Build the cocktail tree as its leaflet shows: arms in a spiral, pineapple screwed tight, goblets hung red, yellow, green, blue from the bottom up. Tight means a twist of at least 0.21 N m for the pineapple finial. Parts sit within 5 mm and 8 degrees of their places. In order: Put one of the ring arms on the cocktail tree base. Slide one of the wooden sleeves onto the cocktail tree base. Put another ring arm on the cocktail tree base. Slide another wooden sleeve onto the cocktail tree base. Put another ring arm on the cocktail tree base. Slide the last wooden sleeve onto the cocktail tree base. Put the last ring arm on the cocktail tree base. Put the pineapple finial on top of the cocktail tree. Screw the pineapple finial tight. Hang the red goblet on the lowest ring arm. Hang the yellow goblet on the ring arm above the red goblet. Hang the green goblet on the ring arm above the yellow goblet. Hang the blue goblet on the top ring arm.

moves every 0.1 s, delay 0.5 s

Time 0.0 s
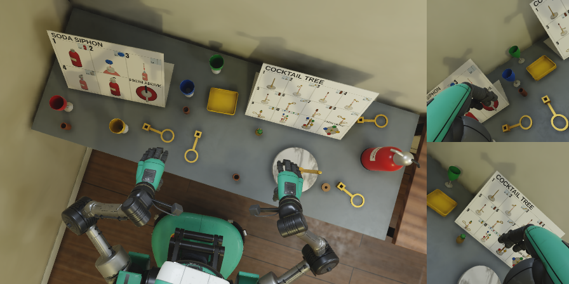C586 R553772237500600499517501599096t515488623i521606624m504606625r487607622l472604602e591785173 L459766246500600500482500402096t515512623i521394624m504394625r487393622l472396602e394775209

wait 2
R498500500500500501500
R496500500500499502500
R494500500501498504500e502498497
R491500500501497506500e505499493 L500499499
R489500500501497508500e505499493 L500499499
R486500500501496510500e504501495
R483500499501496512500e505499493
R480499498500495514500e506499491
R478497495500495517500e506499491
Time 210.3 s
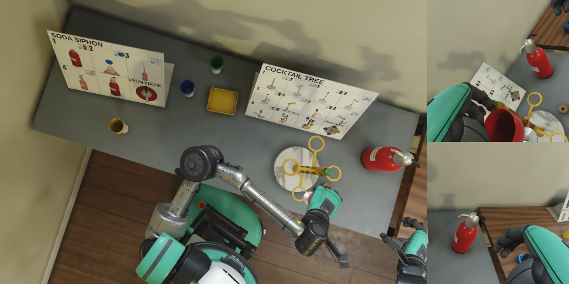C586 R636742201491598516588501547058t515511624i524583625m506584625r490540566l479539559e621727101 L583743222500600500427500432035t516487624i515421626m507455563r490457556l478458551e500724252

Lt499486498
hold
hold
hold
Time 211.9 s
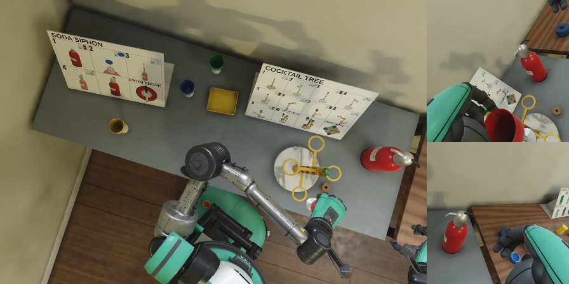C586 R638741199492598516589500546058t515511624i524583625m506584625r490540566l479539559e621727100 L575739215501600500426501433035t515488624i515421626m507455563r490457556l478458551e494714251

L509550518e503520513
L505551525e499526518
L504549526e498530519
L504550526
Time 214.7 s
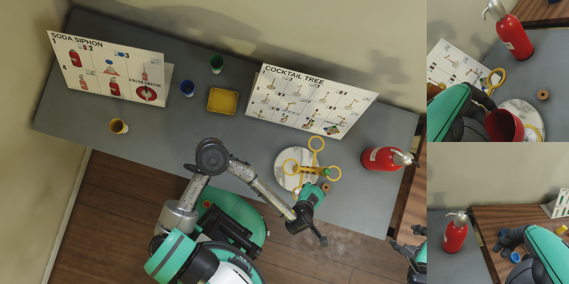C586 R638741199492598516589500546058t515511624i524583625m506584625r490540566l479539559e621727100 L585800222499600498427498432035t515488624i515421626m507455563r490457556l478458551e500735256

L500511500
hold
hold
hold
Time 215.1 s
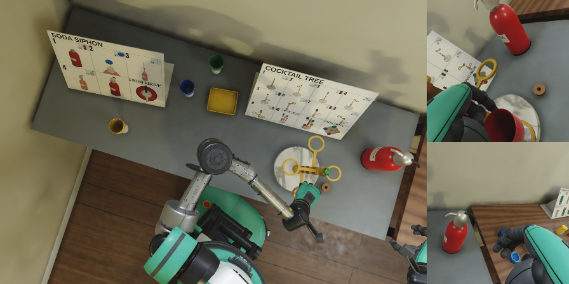C586 R638741199492598516589500546058t515511624i524583625m506584625r490540566l479539559e621727100 L585812222499600498427498432035t515488624i515421626m507455563r490457556l478458551e502740256

Lt500489499i501510499
Lt500496500i500503500
Lt500501500i500499500
Lt500501500i500499500
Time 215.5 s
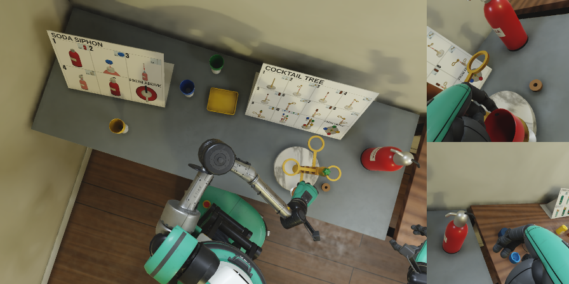C586 R638741199492598516589500546058t515511624i524583625m506584625r490540566l479539559e621727100 L585816222499600498427498432035t515488624i515421626m507455563r490457556l478458551e503742256

Lt500502500i500498500
L500497500t500502500i500498500
L500487500t500506500i500494500m500501502r500501502l500501501
L499475500t500507500i500493500m500501506r500503503l500500503
L498460500500501500500t500505500m500502507r500502506l500501504
Re500500500 L495449499m500501507r500501504l501502506e488474501
L492443496500502500500m500500506r500500503e486470500
L490443495500502500500t500503500i500496500r500499504l500501502e486473499
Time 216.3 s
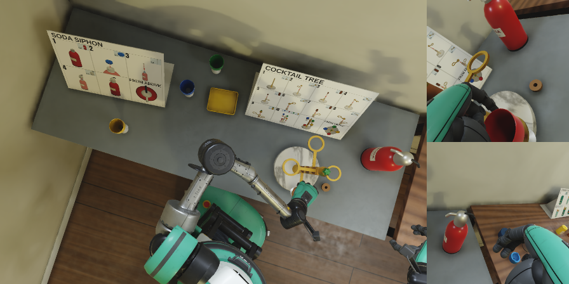C586 R638741199492598516589500546058t515511624i524583625m506584625r490540566l479539559e621727100 L585815222499600498427498432039t515490624i515418626m507455563r490457556l478458551e503741256

L488444494500503500500r500500504l500500502e484475499
L488443495500503500500i500497500m500500501e484476498
L486443495500503501500r500500502e483477498
L484444497500503501500e483479497
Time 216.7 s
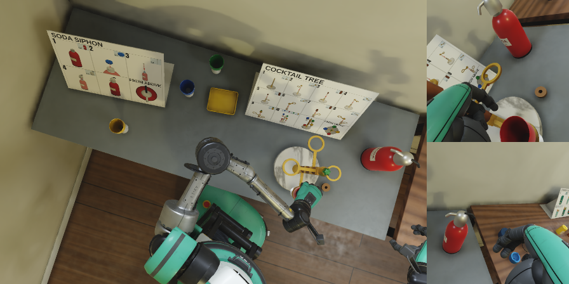C586 R638741199492598516589500546058t515511624i524583625m506584625r490540566l479539559e621727100 L584798221499600498426498433047t515496624i515411626m507457570r490460561l478460556e498731257

L478448501500503500500l501501501
L471452506500502500500
L462459511500502500500
L456466516500502501500
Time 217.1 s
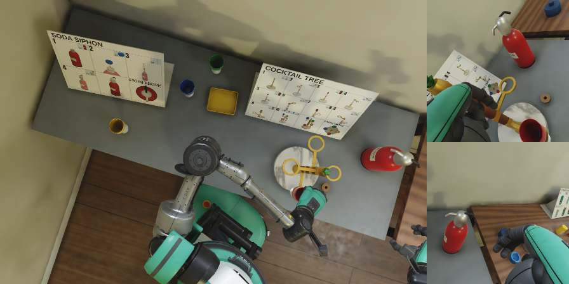C586 R638741199492598516589500546058t515511624i524583625m506584625r490540566l479539559e621727100 L579775219500600498423499436052t515499625i515408626m507457574r490460565l478460559e491722256

L452474520500502501500e449503505
L450480523e445508503
L449485524500501500500e443515501
L448490526500501501500e443520498
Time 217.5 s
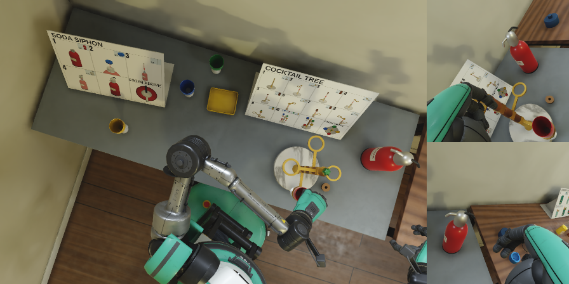C586 R638741199492598516589500546058t515511624i524583625m506584625r490540566l479539559e621727100 L569754220500600499421499439052t515499625i515408626m507457574r490460566l479461560e479716257

L448494527500501501500e443523493
L448497527500501501500e443526488
L448500528e445529483
L448502528500501501500e447529477
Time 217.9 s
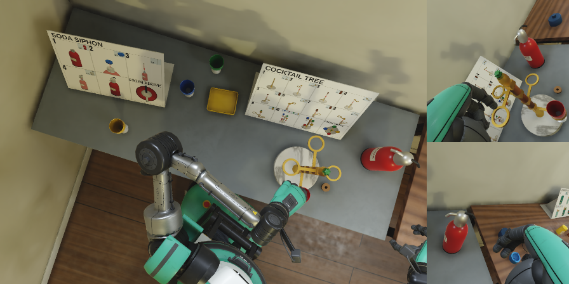C586 R638741199492598516589500546058t515511624i524583625m506584625r490540566l479539559e621727100 L549743228500600499420500441052t515499625i515408626m507457574r490460566l479461560e457720258

L449504528
L449505527
L449507527500501501500
L448509526
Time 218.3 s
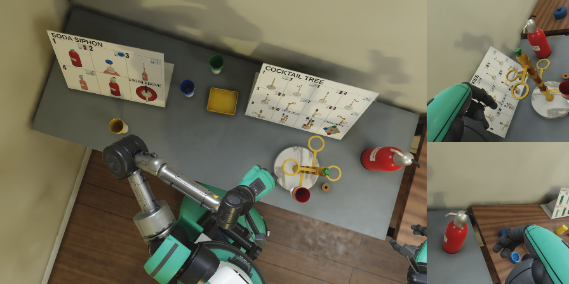C586 R638741199492598516589500546058t515511624i524583625m506584625r490540566l479539559e621727100 L528741239501600499419500442052t515499625i515408626m507457574r490460566l479461560e433730254

L449510526e469526462
L449512525500501501500e476525462
L449514524e481525464
L450517523500501501500e485521465
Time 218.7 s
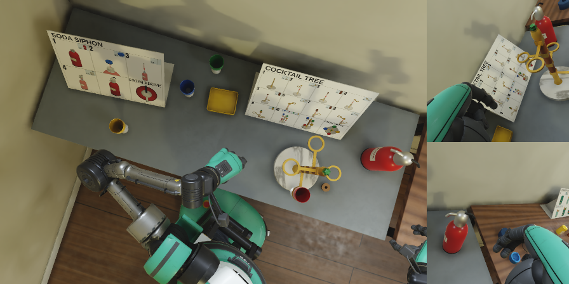C586 R638741199492598516589500546058t515511624i524583625m506584625r490540566l479539559e621727100 L507743250500600499418500443052t515499625i515408626m507457574r490460566l479461560e414742241

L451519522500501500500e488519466
L451521522500502500500e491518469
L451524520e494517472
L452524520501501501500e496514476
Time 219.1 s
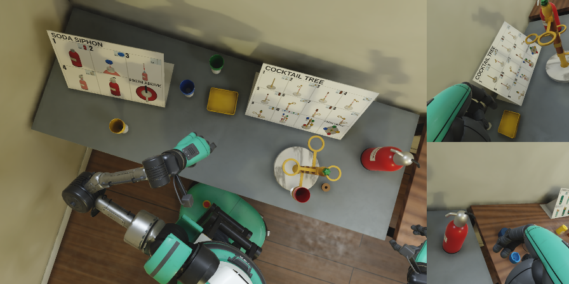C586 R638741199492598516589500546058t515511624i524583625m506584625r490540566l479539559e621727100 L485748260500600499417500444052t515499625i515408626m507457574r490460566l479461560e403753224

L453528519501501501500
L453530517500502501500
L455531516500502500500
L456534515501502500500e500508485
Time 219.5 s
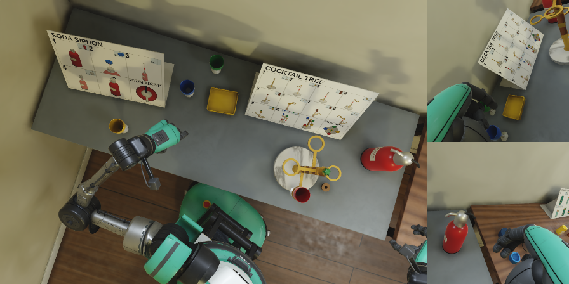C586 R638741199492598516589500546058t515511624i524583625m506584625r490540566l479539559e621727100 L465756270501600499416500446052t515499625i515408626m507457574r490460566l479461560e399761211

L457536514501502501500e501510488
L458537513501502501500e502509494
L459537513500502501500
L459538513500502500500
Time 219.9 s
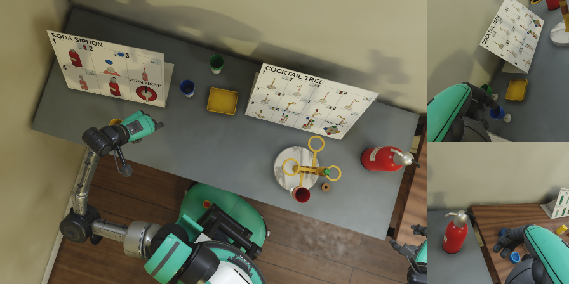C586 R638741199492598516589500546058t515511624i524583625m506584625r490540566l479539559e621727100 L445768277500600499415500448052t515499625i515408626m507457574r490460566l479461560e397765202

L460539513500502500500
L461540512501502501500
L463542511501502501500
L467542510e503506509
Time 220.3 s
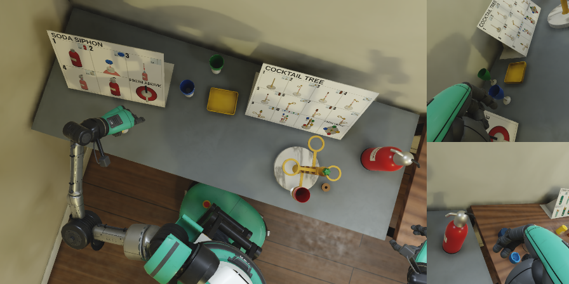C586 R638741199492598516589500546058t515511624i524583625m506584625r490540566l479539559e621727100 L428783283501600500413500450052t515499625i515408626m507457574r490460566l479461560e398768199

L476537507e503506507
L486529504501501501500e503507505
L495516501e501503501
Le500501500
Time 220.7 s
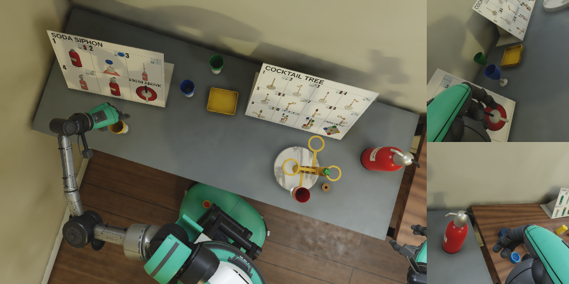C586 R638741199492598516589500546058t515511624i524583625m506584625r490540566l479539559e621727100 L411800288501600500412500453052t515499625i515408626m507457574r490460566l479461560e398769201

L500500499
hold
L500501499
L504507497
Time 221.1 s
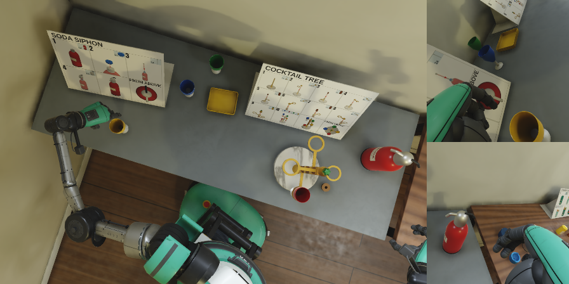C586 R638741199492598516589500546058t515511624i524583625m506584625r490540566l479539559e621727100 L402814291501600500411501454052t515499625i515408626m507457574r490460566l479461560e399771203

L508516494
L510523493
L509527493499499500500t500498500i500501500
L506523495t500496500i500504500
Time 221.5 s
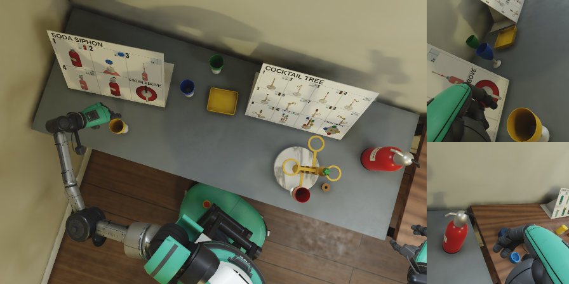C586 R638741199492598516589500546058t515511624i524583625m506584625r490540566l479539559e621727100 L402815290500600500411500455052t515499625i515408626m507457574r490460566l479461560e399771203

L503516497t500496500
L501508499t500496500i500503500
Lt500500499i500499500
L500500500t500495500i500504500r500500499l500500499
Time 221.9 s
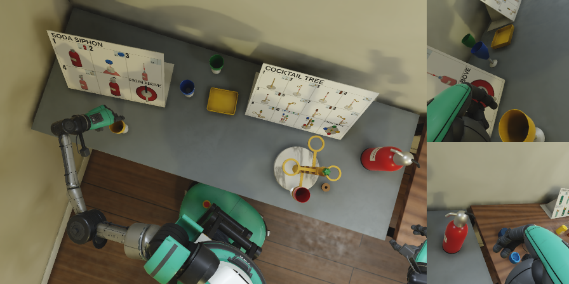C586 R638741199492598516589500546058t515511624i524583625m506584625r490540566l479539559e621727100 L405822288500600500411500454052t515499625i515408626m507457574r490460566l479461560e400774200

Lt500499500i500501500r500501500l500499500
Lt500493501i500507500r500501500
Lt500489500i500510500r500500501
Li500511500
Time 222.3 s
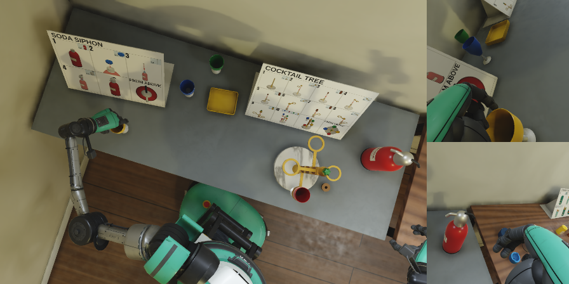C586 R638741199492598516589500546058t515511624i524583625m506584625r490540566l479539559e621727100 L407828287500600499411500454046t515494625i515411626m507457574r490460566l479461560e400775199

Lt500500499i500501500r500499500l500501500
Lt500497499i501505499m500500499r500500498l500500499
Lt501491499i502510499m500500497r500500497l500500497
Lt501488499i501511499r500500497l501500497
Lt501485499i501513499m500500497r500500497l501499497
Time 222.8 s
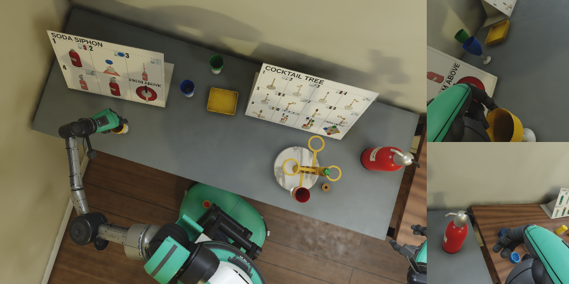C586 R638741199492598516589500546058t515511624i524583625m506584625r490540566l479539559e621727100 L407828287500600500411500454035t515487625i515418626m507457574r490460566l479460560e400775199

Lm500500497r500500497l501499498
Li501514498m500500497r500500497l500500498
Lm500500497r500500497l500500498
Lm500500497r500500497l500500498
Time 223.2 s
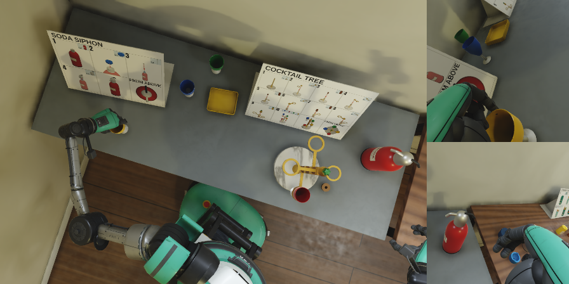C586 R638741199492598516589500546058t515511624i524583625m506584625r490540566l479539559e621727100 L407828287500600499411500454034t515487624i516420625m507457572r490460564l478460558e400775199

L500497500
L500487500m500500497r500499498l500499498
L503475500
L514464498e498496496
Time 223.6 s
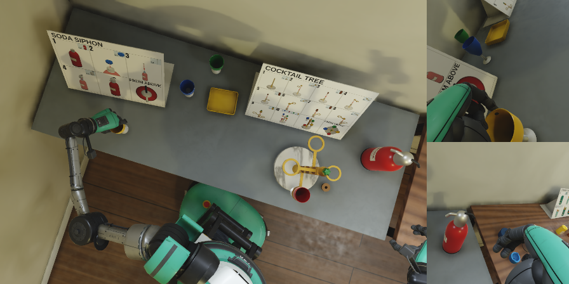C586 R638741199492598516589500546058t515511624i524583625m506584625r490540566l479539559e621727100 L407828287500600499411500454033t515486624i515420625m507457568r490460561l479460555e400775199

L526458497m500499498r499499498l500499498
L537458496
L544461495
L546464494m500499500r500498499
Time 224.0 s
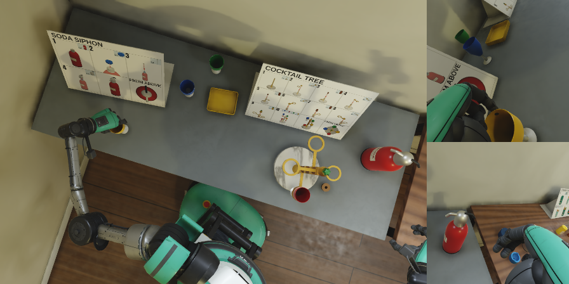C586 R638741199492598516589500546058t515511624i524583625m506584625r490540566l479539559e621727100 L407825287500600500411500454033t515487624i515420625m507457565r490460558l479459553e400774198

L547465494e499497502
L547466494e500498507
L547466495500499499500
L547466495
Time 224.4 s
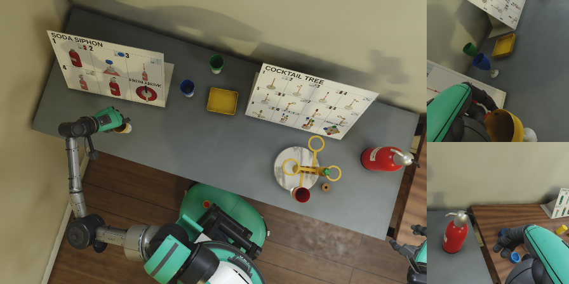C586 R638741199492598516589500546058t515511624i524583625m506584625r490540566l479539559e621727100 L418808286500600500411500454034t515487624i515420625m507456563r490459556l478458551e399771196

L548467494
L549467494e501491523
L549467495e502489527
L549468495500499499500e504487530
